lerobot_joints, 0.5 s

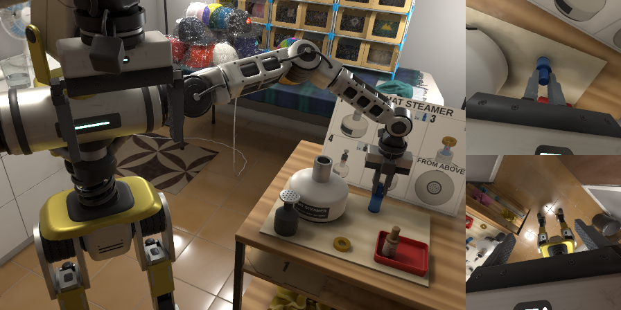R joints 143 -2 -110 53 144 -106 54, 403 24 494, 0 0 -100, 0 -100 0, 110. L joints 20 102 -60 61 122 -63 93, 220 713 87, 1 0 -100, 68 74 0, 17. Torso joints 480. Base. Camera 824 -39 735, -76 37 -54, 42 91 3
{"right_j1.pos": 142.6, "right_j2.pos": -2.4, "right_j3.pos": -109.7, "right_j4.pos": 53.4, "right_j5.pos": 144.2, "right_j6.pos": -106.5, "right_j7.pos": 54.5, "right_grip.pos": 100, "left_j1.pos": 20.4, "left_j2.pos": 101.6, "left_j3.pos": -60.2, "left_j4.pos": 61.3, "left_j5.pos": 121.8, "left_j6.pos": -62.7, "left_j7.pos": 92.8, "left_grip.pos": 15, "t1.pos": 480.1, "forward.pos": 0.0, "left.pos": 0.0, "turn_left.pos": 0.0}

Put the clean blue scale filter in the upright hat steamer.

{"right_j1.pos": 142.6, "right_j2.pos": -2.5, "right_j3.pos": -109.7, "right_j4.pos": 53.4, "right_j5.pos": 144.2, "right_j6.pos": -106.5, "right_j7.pos": 54.5, "right_grip.pos": 100, "left_j1.pos": 23.8, "left_j2.pos": 116.8, "left_j3.pos": -61.4, "left_j4.pos": 76.3, "left_j5.pos": 125.4, "left_j6.pos": -65.9, "left_j7.pos": 96.4, "left_grip.pos": 0, "t1.pos": 480.1, "forward.pos": -0.3, "left.pos": 0.0, "turn_left.pos": 0.0}
